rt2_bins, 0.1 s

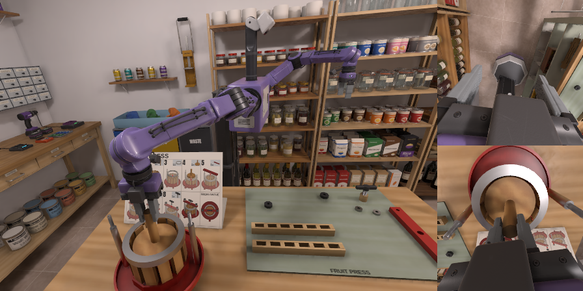R -66 -820 235, -1 0 -100, -94 -33 1, 25. L 545 214 368, 0 0 -100, 22 -98 0, 94. Base. Camera 291 -1161 625, -34 85 -40, 94 34 -7

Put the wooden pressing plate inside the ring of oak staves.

0 128 128 118 128 128 128 213 128 128 128 128 128 128 0 128 128 128
